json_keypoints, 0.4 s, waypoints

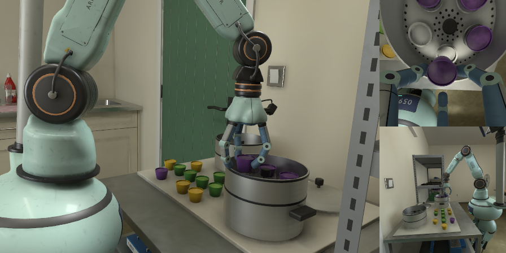R 342 -172 188, -1 1 -100, -44 -90 -1, 53, tips 0 -33 147, 24 17 148, -36 21 147. Base. Camera -121 -662 394, 53 83 -19, 85 -53 3
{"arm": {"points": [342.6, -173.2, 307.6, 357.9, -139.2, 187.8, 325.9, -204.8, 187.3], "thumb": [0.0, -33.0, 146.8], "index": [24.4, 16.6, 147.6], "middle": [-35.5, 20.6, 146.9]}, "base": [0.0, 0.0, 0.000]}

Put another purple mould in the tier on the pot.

{"arm": {"points": [343.1, -182.7, 297.6, 356.6, -156.3, 177.7, 329.8, -208.4, 177.5], "thumb": [0.0, -28.8, 145.9], "index": [21.3, 12.0, 146.3], "middle": [-36.1, 20.7, 146.8]}, "base": [-0.1, 0.1, 0.000]}
